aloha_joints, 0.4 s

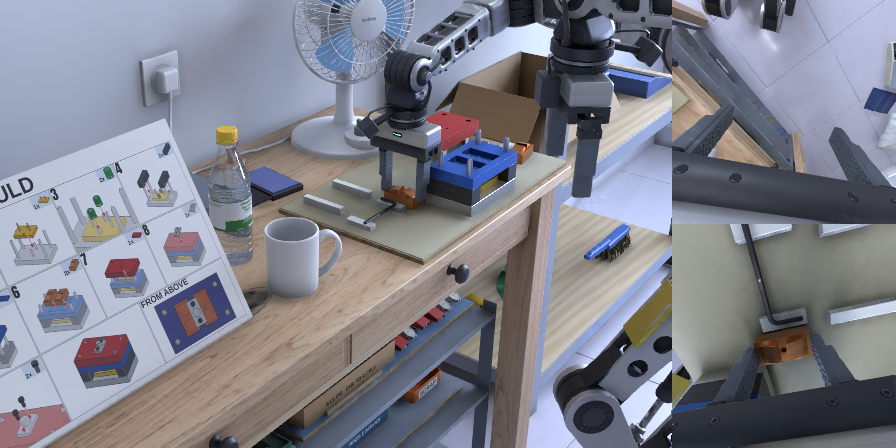R joints 88 48 -102 93 -92 76 -5, 474 -247 38, 0 0 -100, 76 -65 0, 59. L joints -24 131 46 119 129 -84 52, 339 220 282, 0 0 -100, 0 100 0, 110. Torso joints 333. Base. Camera 668 1279 754, -5 -89 -46, -100 5 0
[-0.426, 2.293, 0.808, 2.075, 2.254, -1.462, 0.904, 1.00, 1.538, 0.843, -1.787, 1.624, -1.606, 1.333, -0.079, 0.54, 0.333, 0.000, 0.000, 0.000]

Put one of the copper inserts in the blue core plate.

[-0.422, 2.292, 0.809, 2.074, 2.256, -1.465, 0.904, 1.00, 1.586, 0.846, -1.810, 1.637, -1.577, 1.344, -0.076, 0.45, 0.331, 0.000, 0.000, 0.000]
